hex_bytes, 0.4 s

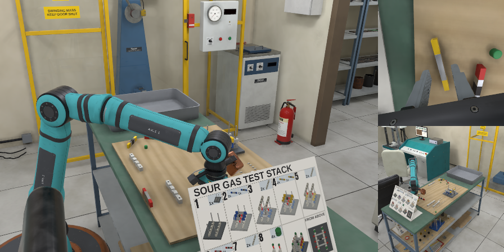R 88 701 964, 0 100 0, -68 0 73, 34. Base. Camera 758, 0 39 92, 100 -1 0

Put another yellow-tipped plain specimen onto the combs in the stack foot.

7FD7FC88B800800800AFE800800800
